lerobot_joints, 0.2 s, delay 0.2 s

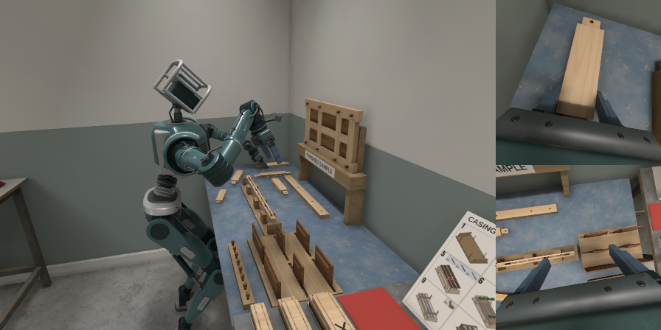R joints 103 75 -66 125 91 -107 43, 387 -333 351, 41 -11 -91, 5 -99 14, 110. L joints 64 66 -88 69 79 -28 12, 584 511 17, 62 3 -79, 4 -100 -1, 60. Torso joints 329. Base. Camera 77 -1343 692, 19 93 -33, 98 -21 -3
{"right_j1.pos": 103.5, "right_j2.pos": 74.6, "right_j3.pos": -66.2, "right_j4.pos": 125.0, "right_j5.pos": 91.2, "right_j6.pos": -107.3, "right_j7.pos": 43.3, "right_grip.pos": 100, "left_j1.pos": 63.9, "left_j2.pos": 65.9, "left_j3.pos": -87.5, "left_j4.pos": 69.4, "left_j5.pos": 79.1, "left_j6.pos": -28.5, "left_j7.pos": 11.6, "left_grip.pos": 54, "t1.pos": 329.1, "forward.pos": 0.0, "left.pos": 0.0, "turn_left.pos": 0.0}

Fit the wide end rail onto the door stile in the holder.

{"right_j1.pos": 103.5, "right_j2.pos": 74.7, "right_j3.pos": -66.1, "right_j4.pos": 125.0, "right_j5.pos": 91.2, "right_j6.pos": -107.3, "right_j7.pos": 43.3, "right_grip.pos": 100, "left_j1.pos": 66.1, "left_j2.pos": 69.8, "left_j3.pos": -86.3, "left_j4.pos": 75.0, "left_j5.pos": 77.3, "left_j6.pos": -32.1, "left_j7.pos": 13.7, "left_grip.pos": 45, "t1.pos": 329.2, "forward.pos": 0.0, "left.pos": 0.0, "turn_left.pos": 0.0}
